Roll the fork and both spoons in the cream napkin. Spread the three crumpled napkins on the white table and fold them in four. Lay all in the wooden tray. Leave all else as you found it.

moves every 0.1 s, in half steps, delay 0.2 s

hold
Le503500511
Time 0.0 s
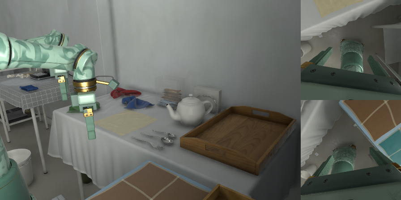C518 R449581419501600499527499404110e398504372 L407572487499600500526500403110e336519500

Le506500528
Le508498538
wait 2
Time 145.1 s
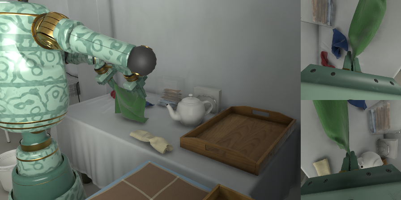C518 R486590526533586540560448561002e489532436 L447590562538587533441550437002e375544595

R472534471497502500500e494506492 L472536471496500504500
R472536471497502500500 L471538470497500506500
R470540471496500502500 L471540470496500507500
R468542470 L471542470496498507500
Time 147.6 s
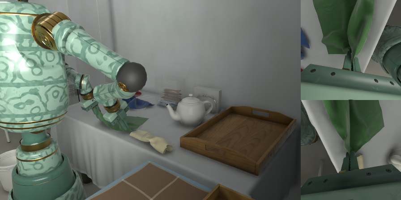C518 R465619504531589533562455564002e482542429 L426619540523594524435533432002e369561585

R494506494500500500510 L494506494499500501510
R496502496500500500508 L494502494499500501508
R496498496500500500508 L496498496500500500518
R496494496 L494496497
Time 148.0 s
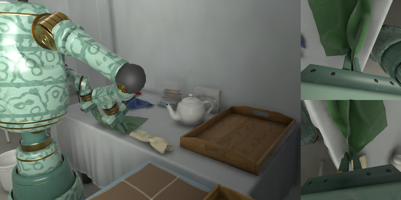C518 R464621503531589533562454564011e481543428 L424621539521595522434531431002e369562584

R496494496500500500515 L494496497500500500528
R497494497 L494494500
R498492496 L494492503
R497486494499500501500 L492488503499500501500
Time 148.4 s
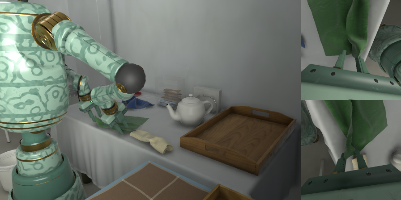C518 R463620502531589533562454564030e481543428 L423620538521595522434531431030e368562584

R497480494496500504500 L490482502496500504500
R497472494493500507500 L490474504494500506500
R498468493489500509500 L487468507492500509500
R498464493487500510500 L487462507489500509500
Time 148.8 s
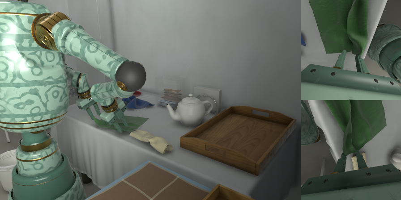C518 R463617501529590531563457565030e481541427 L421617539520596521434528431030e368561585

R498462493488500513500 L487460507490500510500
R500462494488500513500 L489460506490500510500
R500464497487500510500 L490462507490500510500
R502466504487500510500 L495464509492500509500
